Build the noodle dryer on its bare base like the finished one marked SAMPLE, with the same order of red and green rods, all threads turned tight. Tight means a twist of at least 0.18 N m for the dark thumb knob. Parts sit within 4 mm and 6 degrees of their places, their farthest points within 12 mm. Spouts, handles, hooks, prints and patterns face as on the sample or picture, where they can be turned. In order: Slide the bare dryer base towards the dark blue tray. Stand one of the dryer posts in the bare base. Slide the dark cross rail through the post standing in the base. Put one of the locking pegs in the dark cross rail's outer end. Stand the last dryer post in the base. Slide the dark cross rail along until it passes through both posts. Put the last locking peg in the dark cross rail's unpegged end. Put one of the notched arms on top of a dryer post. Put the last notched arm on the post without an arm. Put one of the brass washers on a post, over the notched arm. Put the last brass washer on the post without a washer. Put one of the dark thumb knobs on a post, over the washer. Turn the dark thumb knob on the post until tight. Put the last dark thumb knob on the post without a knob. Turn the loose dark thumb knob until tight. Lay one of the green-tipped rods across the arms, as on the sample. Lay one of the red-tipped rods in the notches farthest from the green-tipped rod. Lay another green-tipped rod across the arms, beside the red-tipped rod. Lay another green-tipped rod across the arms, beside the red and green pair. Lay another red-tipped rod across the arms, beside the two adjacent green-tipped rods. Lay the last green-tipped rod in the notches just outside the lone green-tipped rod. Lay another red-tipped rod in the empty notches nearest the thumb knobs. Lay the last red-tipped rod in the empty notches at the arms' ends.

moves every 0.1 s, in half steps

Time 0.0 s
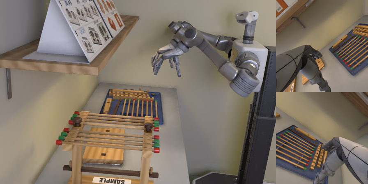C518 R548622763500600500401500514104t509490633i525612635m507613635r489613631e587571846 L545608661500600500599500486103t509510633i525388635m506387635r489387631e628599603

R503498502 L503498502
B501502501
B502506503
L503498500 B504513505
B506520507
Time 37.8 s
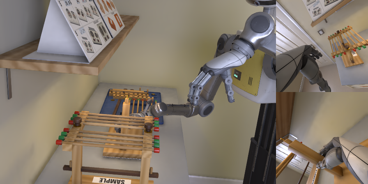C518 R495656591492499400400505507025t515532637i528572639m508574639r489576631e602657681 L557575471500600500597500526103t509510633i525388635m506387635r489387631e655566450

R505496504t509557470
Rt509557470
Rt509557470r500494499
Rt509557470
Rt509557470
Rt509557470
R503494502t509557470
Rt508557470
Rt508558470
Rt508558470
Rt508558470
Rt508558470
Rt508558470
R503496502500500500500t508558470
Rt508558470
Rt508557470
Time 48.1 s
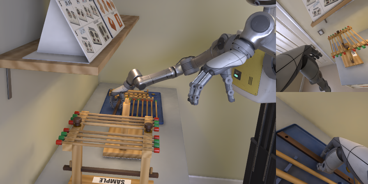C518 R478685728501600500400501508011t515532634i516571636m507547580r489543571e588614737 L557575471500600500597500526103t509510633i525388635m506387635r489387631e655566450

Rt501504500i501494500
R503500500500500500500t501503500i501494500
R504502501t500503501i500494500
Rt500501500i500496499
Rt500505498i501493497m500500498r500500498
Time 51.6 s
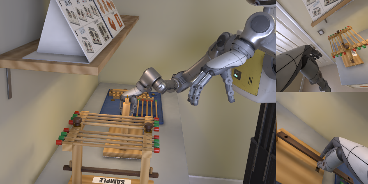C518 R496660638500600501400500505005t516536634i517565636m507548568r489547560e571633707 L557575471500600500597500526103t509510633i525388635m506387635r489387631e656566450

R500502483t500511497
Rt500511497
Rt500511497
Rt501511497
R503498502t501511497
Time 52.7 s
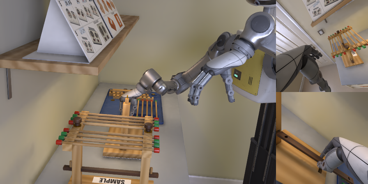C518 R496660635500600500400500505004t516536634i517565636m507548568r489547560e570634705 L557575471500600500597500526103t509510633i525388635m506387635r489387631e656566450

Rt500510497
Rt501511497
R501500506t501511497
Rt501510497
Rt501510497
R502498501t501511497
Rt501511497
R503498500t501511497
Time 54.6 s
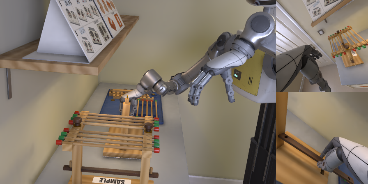C518 R496660632499600500400499505004t516536634i517565636m507548568r489547560e569634703 L557575471500600500597500526103t509510633i525388635m506387635r489387631e656566450

Rt501511497
R500498493t501511497
R499498474t501511497
R500498453t501511497
R499498437t501511497
R499498430t501511497
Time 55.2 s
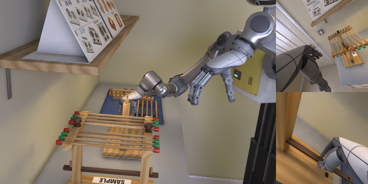C518 R495660623499600500400499505004t516536634i517565636m507548568r489547560e565636695 L557575471500600500597500526103t509510633i525388635m506387635r489387631e656566450

R499496427t501511497
R500498428t501511497e472500437
R500498428t501511496
R499498437
R499498447
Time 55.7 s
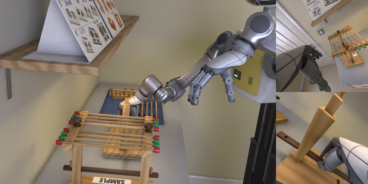C518 R495660605499600500400499505004t516536634i517565636m507548568r489547560e559637678 L557575471500600500597500526103t509510633i525388635m506387635r489387631e656566450

R502498464
hold
hold
hold
R500498503
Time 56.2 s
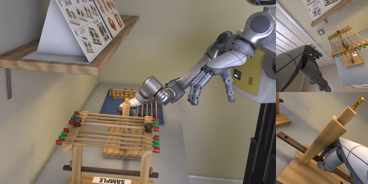C518 R494660599499600500400499505004t516536634i517565636m507548568r489547560e558637674 L557575471500600500597500526103t509510633i525388635m506387635r489387631e656566450

Rt501508498i501492498
R502498501t500503499i500497499
Rt500499500i500501500
hold
Rt500499500i500501500
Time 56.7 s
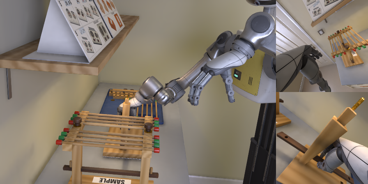C518 R494660599499600500400499505007t516535634i517567636m507548568r489547560e558637674 L557575471500600500597500526103t509510633i525388635m506387635r489387631e656566450

hold
Rt500497500i500503500
Rt499494500i500506500m500499503r500499503
Rt499494500m500500505r500497506
Ri499503499m500500506r500497507
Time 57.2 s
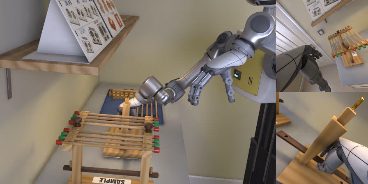C518 R494660599499600500400499505015t515529634i517573636m507548571r489545563e558637674 L557575471500600500597500526103t509510633i525388635m506387635r489387631e656566450

Rm500500507r500498507
Rm500501504
Rm500500502r500500503
Rm499500502
R500496503r500500501
Rm500500502
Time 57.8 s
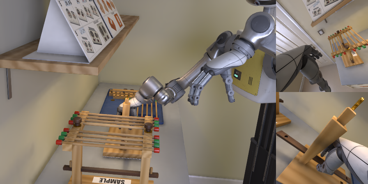C518 R494660599499600500400499505017t515528634i516574635m506548578r489543571e558637674 L557575471500600500597500526103t509510633i525388635m506387635r489387631e656566450

R502494504m500500502
R504482505
R503470512m500500502
R506470529
R508476550501502498500e498492536
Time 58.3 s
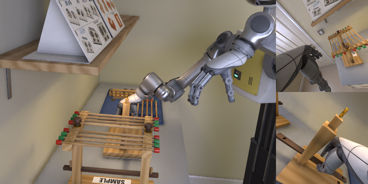C518 R495655601499600500400499505017t515528634i516574635m507547580r489543571e558636676 L557575471500600500597500526103t509510633i525388635m506387635r489387631e656566450

R512490578503504500500
R518500600503504500500
R520508611503504500500
R520508614503506500500e542494588
R520508614504506498500e544490589
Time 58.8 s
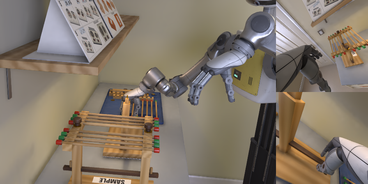C518 R499655626499600502400499509017t515528634i516574635m507547580r489543571e566636696 L557575471500600500597500526103t509510633i525388635m506387635r489387631e656566450

R520508614504506498500e549486585
R519510613503506500500e555484585
R520508614503506500500e557478584
R520508614503506500500e560474581
R519508616503506500500
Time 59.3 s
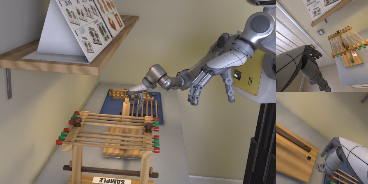C518 R504657656500600504401500514017t515528634i516574635m507547580r489543571e581631719 L557575471500600500597500526103t509510633i525388635m506387635r489387631e656566450

R519510616504506498500
R520510614504506498500
R520508611503506500500
R520508611503506500500e565452560
R520508614504506501500
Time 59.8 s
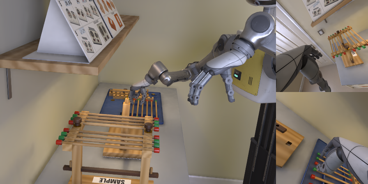C518 R508660683502600506402501518017t515528634i516574635m507547580r489543571e599620737 L557575471500600500597500526103t509510633i525388635m506387635r489387631e655566450

R520508614504506501500
R520508614503506500500
R522508613503506500500
R520508614503506500500
R520508611504504501500
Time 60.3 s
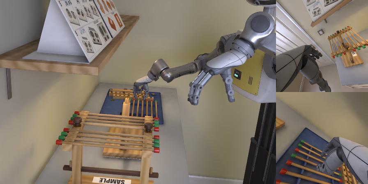C518 R514663716503600509403501524017t515528634i516574635m507547580r489543571e616608747 L557575471500600500597500526103t509510633i525388635m506387635r489387631e655566450

R520508611504506501500e543460522
R522510613503506500500
R520508614503506500500
R522508613504506501500
R520508611506506499500
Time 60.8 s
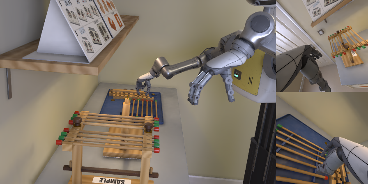C518 R519665746504599511404500528017t515528634i516574635m507547580r489543571e627599752 L557575471500600500597500526103t509510633i525388635m506387635r489387631e655566450

R520508611504506498500
R520508611503506500500
R522508613504506501500e506472509
R522506613504506501500e498474509
R522506613504506501500
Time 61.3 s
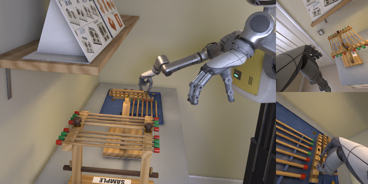C518 R524668776505599513406501533017t515528634i516574635m507547580r489543571e629591754 L557575471500600500597500526103t509510633i525388635m506387635r489387631e655566450

R520506611504506501500
R521508610506504499500
R520508604504504498500
R517506595503506500500
R513502577
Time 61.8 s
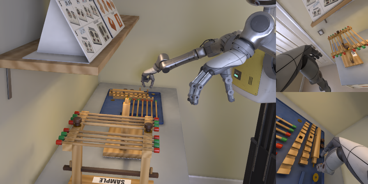C518 R528670804507599515407500537017t515528634i516574635m507547580r489543571e624586756 L557575471500600500597500526103t509510633i525388635m506387635r489387631e655566450

R511502555503504500500
R508498530
hold
R503498500502500501500
R502498497
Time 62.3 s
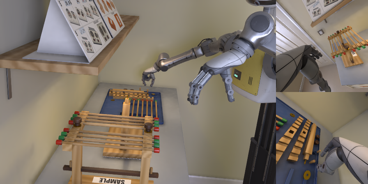C518 R530671812507599516408500539017t515528634i516574635m507547580r489543571e621586756 L557575471500600500597500526103t509510633i525388635m506387635r489387631e655566450

hold
hold
hold
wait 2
R504498495
hold
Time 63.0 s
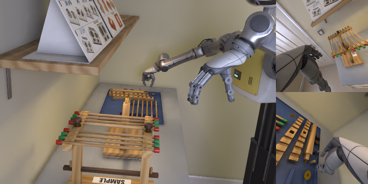C518 R530671812507598516408500539017t515528634i516574635m507547580r489543571e621586756 L557575471500600500597500526103t509510633i525388635m506387635r489387631e655566450

hold
hold
R500512490
R497524483
R499530484
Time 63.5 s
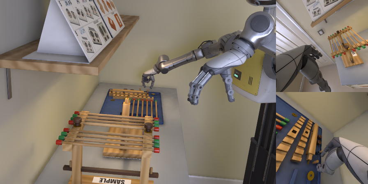C518 R529674809507598516408500539017t515528634i516574635m507547580r489543571e621589755 L557575471500600500597500526103t509510633i525388635m506387635r489387631e655566450

R500528490
R501522496
R503518500
R504514501
R504512501
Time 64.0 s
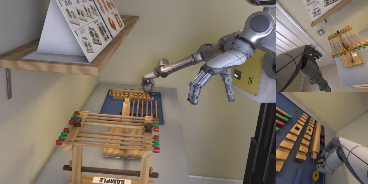C518 R529680809507598516408500539017t515528634i516574635m507547580r489543571e620594753 L557575471500600500597500526103t509510633i525388635m506387635r489387631e655566450

R504508501
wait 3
Rt500502500i500498500
Rt501504500i500497500
Ri500497500
Rt501503500i500497500
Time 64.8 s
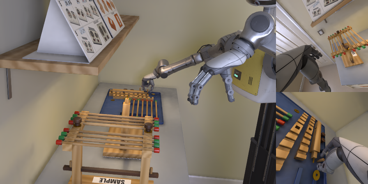C518 R529681809507598516408500539012t515531634i516571635m507547580r489543571e620595753 L557575471500600500597500526103t509510633i525388635m506387635r489387631e655566450

Rt500503500i500496500
hold
Rt500502500i500496500
Rt500503500i500496500
Ri500496500
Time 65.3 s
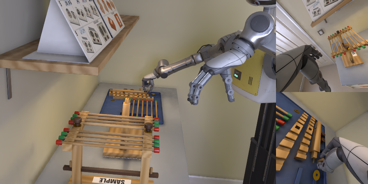C518 R529681809507598516408500539006t516535634i517566635m507547580r489543571e620595753 L557575471500600500597500526103t509510633i525388635m506387635r489387631e655566450

Rt500503500i500496500
Rt500503500i500496500
Ri500496500
Rt500503500i500495500
Rt499500500i500499500
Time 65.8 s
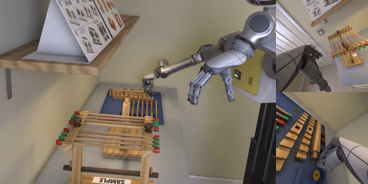C518 R529681809506598516408500539000t516538634i517561636m507547581r489543571e620595753 L557575471500600500597500526103t509510633i525388635m506387635r489387631e655566450

Rt501508498i502492497m500500498r500500499
Rt501514495i502486494m500500496r500500497
Rt501516494i502486494
Rt501516494i502485494m500500497r500500497
Rt501515495m500500497r500500497
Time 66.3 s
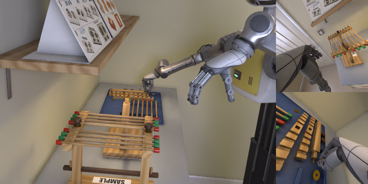C518 R529681809507598516408500539000t517540633i518559635m507548576r489543568e620595753 L557575471500600500597500526103t509510633i525388635m506387635r489387631e655566450

Rt501511497i502489496m500500497r500500497
Rt501511497m500500497r500501497
R501486498t501511497m500500497r500501497
R501468498t501511496m500500497r500501497
R501450488500498500500t501511496m500500497r500501497
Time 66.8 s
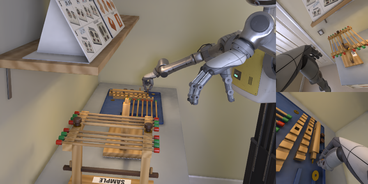C518 R529680809506598516408500539000t517540634i518559635m507548572r489544563e621593754 L557575472500600500597500526103t509510633i525388635m506387635r489387631e655566450

R502444470500496500500t501511496m500500497
R501454441500494500500t501511496m500500497r500501498
R499478410497492500500t501514495i502486494m500501498r500502499
R499494390496490502500t502517494i503483493
R498502384496490502500t502519493i504481492
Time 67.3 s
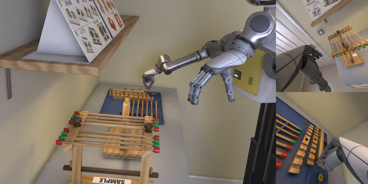C518 R529670792505599516406500533000t517540634i518559635m507549568r489547560e630589755 L557575471500600500597500526103t509510633i525388635m506387635r489387631e655566450

R498504384496488502500t502522491i504479490e525518493
R498504384496488502500t503524490i501476488e520518493
R499504383497488500500t502521491e517526490
R498502384497488500500t502521490i502479489
R499500407497490500500t500497502i499504502m500498512r500496511
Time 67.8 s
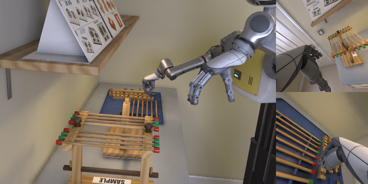C518 R527671761502599515403499523000t518544633i519554633m507549568r489547560e636596752 L557575471500600500597500526103t509510633i525388635m506387635r489387631e655566450

R501500451t500500502i499502502
Ri499500502
Rt500503500
R502498501500500500500t501514495i502487495m500500499r500501499
Rt503524490i505477489m500500496r500500497
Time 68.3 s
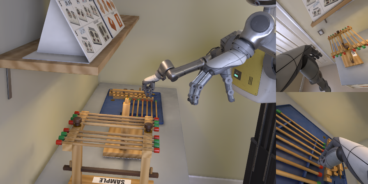C518 R527671755502599514402499522000t517544635i518556636m507547580r489543571e636598752 L557575471500600500597500526103t509510633i525388635m506387635r489387631e655566450

Rt502522491i504479491r500500497
Rt502512495i502489495m500500497r500500497
Rt501503498i501498499m500500497r500500497
Rt501502498m500500497r500500497
R503498500m500500497r500501497
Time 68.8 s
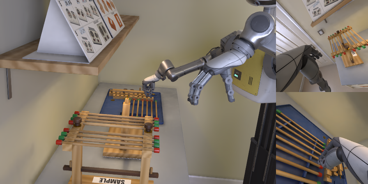C518 R527671755502599514402499522000t517544634i518556635m507547574r489543566e636598752 L557575471500600500597500526103t509510633i525388635m506387635r489387631e655566450

Ri500497499m500501498
Rm500501500r500501500
Rm500500501
R506494512497498500500
R512490531494494501500
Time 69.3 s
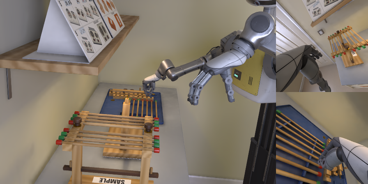C518 R528670757502599513402499520000t517543633i518556635m507547573r489545565e636597752 L557575471500600500597500526103t509510633i525388635m506387635r489387631e655566450

R517486552490488503500r500500501
R516480569487484508500
R512478585486480512500
R503482594488478516500
R497500592495484514500
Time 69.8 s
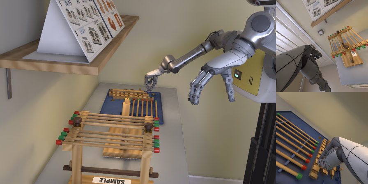C518 R530667777491600502400491504000t517543633i518556635m507547573r489545565e632574758 L557575471500600500597500526103t509510633i525388635m506387635r489387631e655566450

R497520585498494509500e386418503
R498530573t501503499i501498499
R502524558497500498500
R503520547493500492500
R506518542493502490500
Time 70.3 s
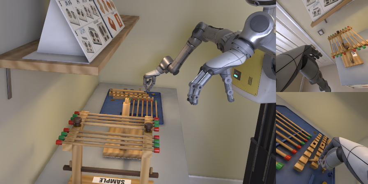C518 R528673793492600498400492503000t517544633i519557635m507547573r489545565e607563756 L557575471500600500597500526103t509510633i525388635m506387635r489387631e655566450

R507522535491502489500t499496501i499502501m500500507r500499506e470546493 Le498498499
R504522528491500489500t500499501i500501501e475554494
R503514517493500490500i500500501
R501504506t500502500i500498500
Rt501503500
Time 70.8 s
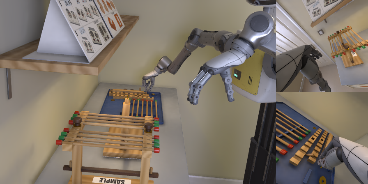C518 R529677798500600493400500503000t517543634i518558636m507547580r489544571e601572755 L557575472500600500597500526103t509510633i525388635m506387635r489387631e655566450

Rt500501499i500496498
Rt502511495i502485494m500500498r500500498
Rt504520492i504477490m500500496r500500497
Rt502511496i502488495r500500497
R503498500t500501499i501497499m500500497r500500497
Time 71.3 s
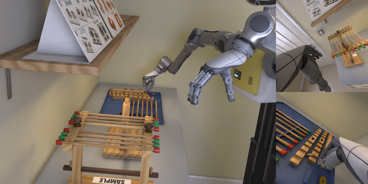C518 R529677798500600493400500504000t517544633i518554635m507547576r489544568e601572755 L557575472500600500597500526103t509510633i525388635m506387635r489387631e655566450

Ri501498499m500500497r500500497
Rm500500497r500500497
Rm500500497r500501498
R504506498m500500499
R507520500
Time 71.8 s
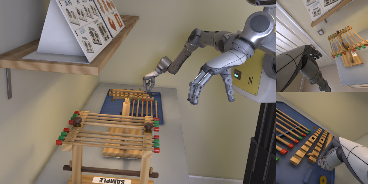C518 R529678798500600493400500504000t517542633i519555635m507547572r489545565e601573755 L557575471500600500597500526103t509510633i525388635m506387635r489387631e655566450

R508526499m500500501
R506526499
R506522499
R504520498
R504512495r500500501
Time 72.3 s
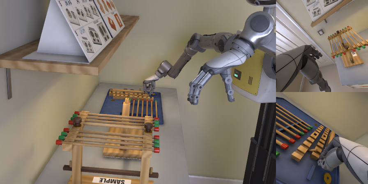C518 R530684798500600493400500504000t517542633i519555635m507547573r489545565e601580754 L557575472500600500597500526103t509510633i525388635m506387635r489387631e655566450

R502504491
R502498491
R503498490
R503496490
R500496490
